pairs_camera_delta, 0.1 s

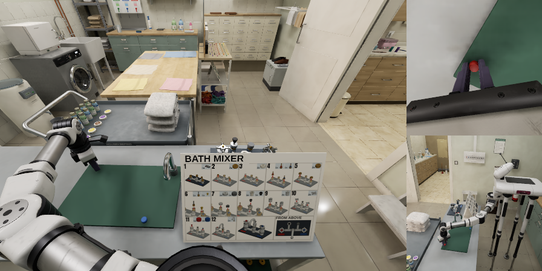R -486 140 713, 0 75 66, 68 48 -55, 18. Base. Camera 1461, 0 -75 -66

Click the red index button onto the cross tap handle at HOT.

position x=+0 y=-5 z=-5 rotation rx=+0.1 ry=-0.1 rz=+0.0 grip=-7 | base forward=+0 left=+0 turn_left=+0.0
